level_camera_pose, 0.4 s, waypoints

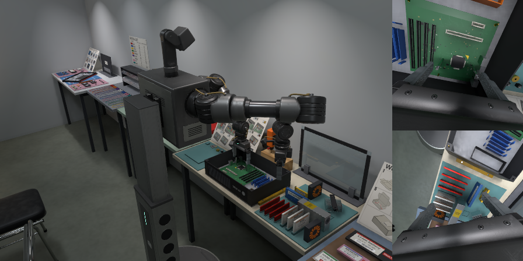R 334 823 1291, 0 100 0, 34 0 94, 110. L 200 974 1684, 1 100 0, -56 0 83, 110. Base. Camera 1054, -3 42 91, 100 7 0
R583706573500600500534500594110 L550744671501600500444500583110 B500500500

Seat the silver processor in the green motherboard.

L545726681500600500430500572072
